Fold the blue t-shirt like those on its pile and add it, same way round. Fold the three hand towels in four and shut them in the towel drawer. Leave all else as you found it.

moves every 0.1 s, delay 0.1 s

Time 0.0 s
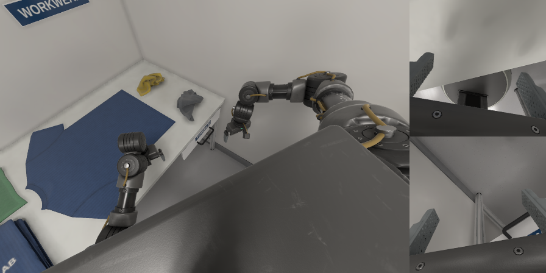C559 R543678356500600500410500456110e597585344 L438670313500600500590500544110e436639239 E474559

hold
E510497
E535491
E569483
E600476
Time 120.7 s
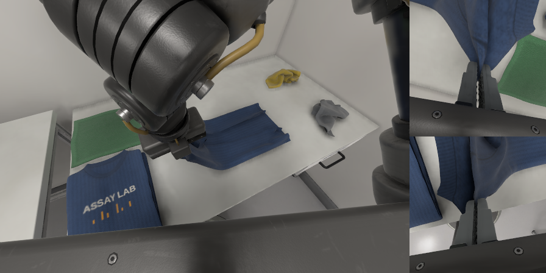C555 R488582295503598517591490541002e537488307 L462583352504597522410513459005e411496304 E495555

R500476499501499500500 L500476501
R501475500502500500500 L500476501502500500500
R501476500 L500476501502500500500
R501477499 L500478500503500500500
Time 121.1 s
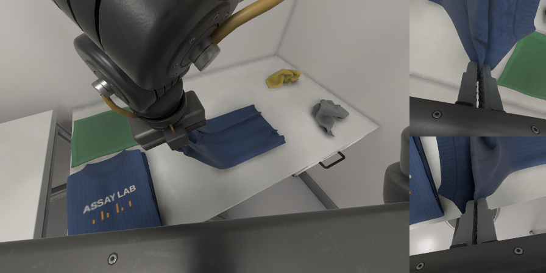C555 R488572295503598519590489542002e541481302 L462574353505597525410515459005e410491300 E495555

R500485499 L500485500
hold
hold
hold
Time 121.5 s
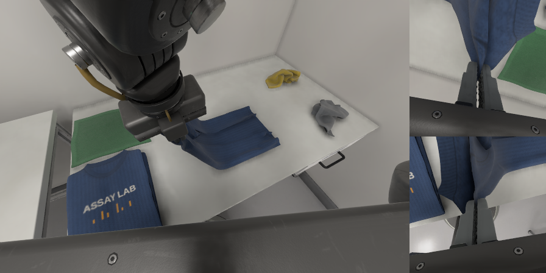C555 R488566295503598520590488541002e543478299 L462568353505596527410516460005e410489298 E495555

hold
L500499500
L499499500
L499500500
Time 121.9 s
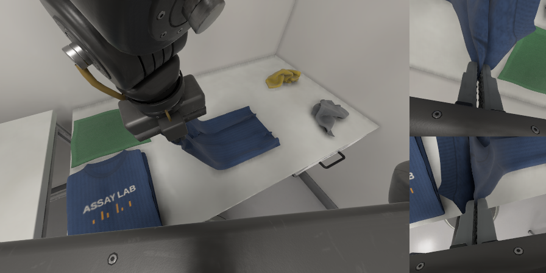C555 R488566295504598520590488541002e543478299 L462568353505596527410516460005e410489298 E495555

hold
hold
hold
hold
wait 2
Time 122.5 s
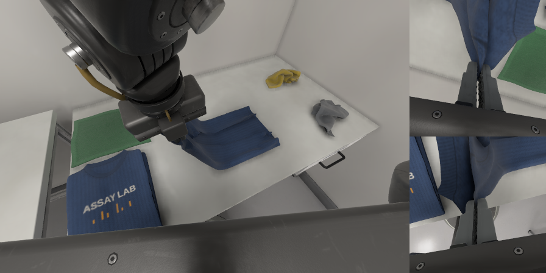C555 R488566295503598520590488541002e543478299 L462568353505596527410516460005e409489298 E495555

R501501500 L501500500
R505506502 L504505502
R510512504499500500500 L508511504
R515516506498500500500 L511516507
R516517508 L513517508
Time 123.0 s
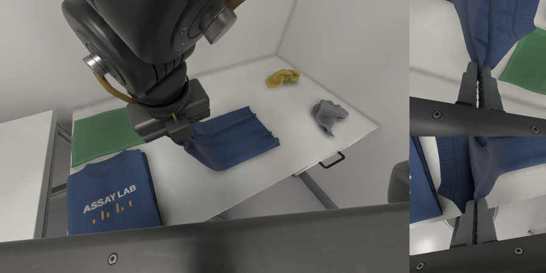C555 R490569296503598519590489541002e544479301 L464571354505596527410516460005e411490299 E495555

R517517508498500500500 L514516507
R517517507498500500500 L514516506
R518517507498500500500 L514516507
R519518508498500500500 L515517508e516508511
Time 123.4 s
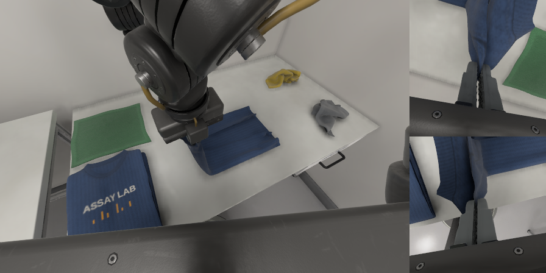C555 R497576299503599517590490542002e550485308 L470578357505596527410516460005e416494305 E495555

R520518509498500500500 L516517509
R521518510497500501500 L517517509
R522518510497500501500e521513514 L518518509
R523518510497500500500 L519518509
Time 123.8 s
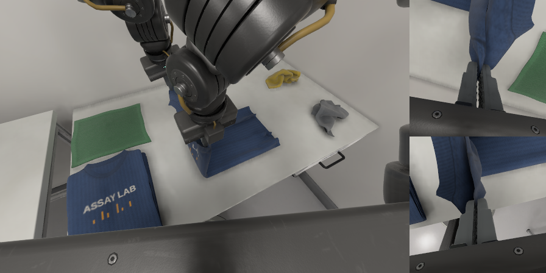C555 R505584303502599513590492542002e557490315 L476585360505596527410516460005e423498309 E495555

R523519510498500500500 L520518510
R524519510497500500500 L520518510
R525519512 L521518511
R526519513497500500500 L522519511
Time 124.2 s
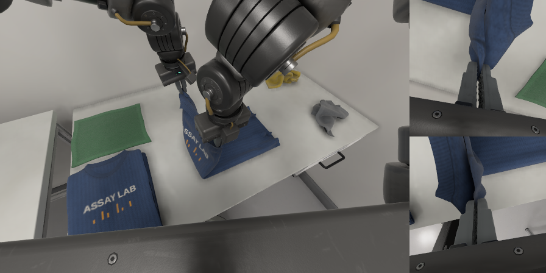C555 R514591307502599510591494542002e565496320 L483592364505596527410516460005e431504313 E495555

R527519512497500500500 L524519512
R527519512497500501500 L524519512
R528519513498500501500 L525519512
R528519513498500500500 L524518511
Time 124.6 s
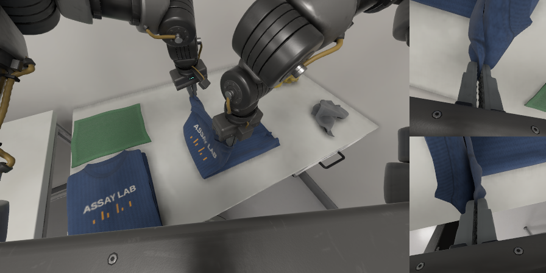C555 R523597311501600507591496542002e574502323 L491598368505596527410516460005e438509316 E495555

R519512509 L517512508
hold
R500500500
hold
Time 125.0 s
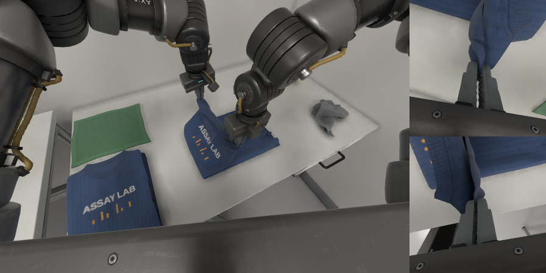C555 R529602314501600505591497542002e582508325 L497602370505596527410516460005e445514318 E495555

L499500500
hold
hold
hold
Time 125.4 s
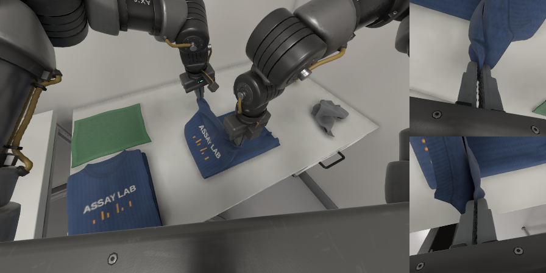C555 R529602314501600505591497542002e582508325 L497602370505596527410516460005e445514318 E495555

hold
hold
L499500500
R499500500500499500500 L498500500500499500500 B500500499
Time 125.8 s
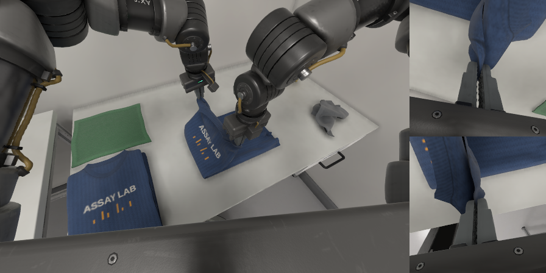C555 R529602315501600505591496542002e582508325 L497602370505596527410516460005e446514318 E495555

L497499500 B500500497
R498500500 L497499500 B500500494
R498500500 L497500500 B500500492
R497500500499499500500 L496500500 B500500491
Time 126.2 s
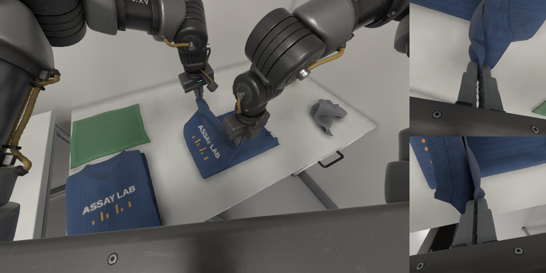C555 R528602315501600506590496543002e581508326 L496602370505596527410516459005e445514318 E495555

R496499500 L493500500500499500500 B500500489
R494499501500498500500 L490500499500498500500 B500500488
R493499501500498500500 L488500499500497500500e493495498 B500500486
R492500502500497500500e493497499 L487500499500497500500e491495498 B500500485
